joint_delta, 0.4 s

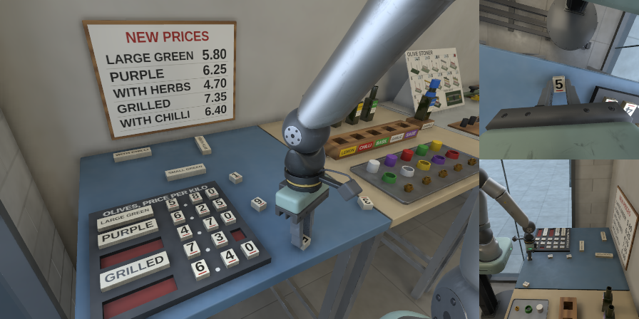R joints 40 14 39 142 -20 35 -1, 316 -29 23, -13 -4 -99, -29 96 0, 23. Torso joints 475. Base. Camera 53 264 413, 76 -42 -50, -47 -88 2

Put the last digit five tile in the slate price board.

R517473517495533523461490
